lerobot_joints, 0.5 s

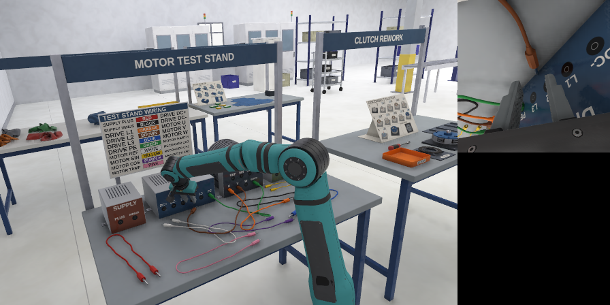R joints -24 8 100 -32 65 84, 741 191 78, 34 -37 -86, 74 67 0, 29. Base. Camera -438 643 735, 82 -46 -33, -51 -86 -5
{"j1.pos": -24.4, "j2.pos": 7.8, "j3.pos": 100.4, "j4.pos": -31.8, "j5.pos": 65.2, "j6.pos": 84.0, "grip.pos": 27, "forward.pos": 0.0, "left.pos": 0.0, "turn_left.pos": 0.0}

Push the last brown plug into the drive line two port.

{"j1.pos": -26.0, "j2.pos": 9.7, "j3.pos": 106.2, "j4.pos": -46.2, "j5.pos": 60.5, "j6.pos": 96.7, "grip.pos": 27, "forward.pos": 0.0, "left.pos": 0.0, "turn_left.pos": 0.0}
